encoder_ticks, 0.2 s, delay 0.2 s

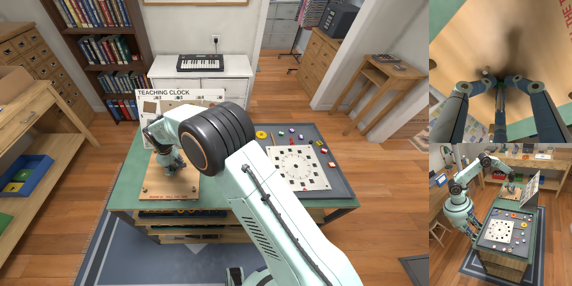R joints -42 50 77 -8 47 -68, 454 402 37, 5 -1 -100, -42 91 -3, 19, tips 0 -16 146, 15 8 146, -17 9 147. Torso joints 304. Base. Head 0 50. Camera 47 210 702, 64 0 -77, 0 -100 0
1575,2619,2924,1954,2586,1278,19,0,-16,146,15,8,146,-17,9,147,304,0,0,2048,2048,2617

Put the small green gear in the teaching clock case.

1574,2610,2926,1954,2594,1277,28,0,-21,146,19,11,147,-20,11,147,304,0,0,2048,2049,2617
